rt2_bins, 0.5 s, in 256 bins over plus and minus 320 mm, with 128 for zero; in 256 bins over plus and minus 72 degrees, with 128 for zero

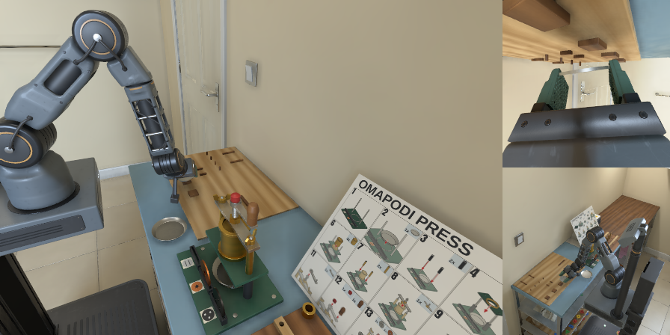R 452 52 64, 41 63 -66, -90 40 -17, 59. Base. Camera 251 -761 557, 44 75 -49, 88 -48 5

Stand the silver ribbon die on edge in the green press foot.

0 118 91 130 78 95 165 123 128 128 128
